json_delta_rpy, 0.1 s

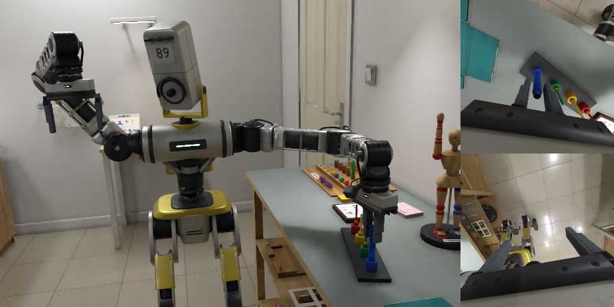R 282 -289 398, 0 0 -100, 0 -100 0, 110. L 499 435 109, 0 0 -100, -98 -19 0, 26. Base. Camera 1336 -9 559, -96 11 -24, 13 99 -5

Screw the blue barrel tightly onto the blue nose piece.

{"left": {"rotation": {"roll": 0.0, "pitch": 0.0, "yaw": 10.7}}}
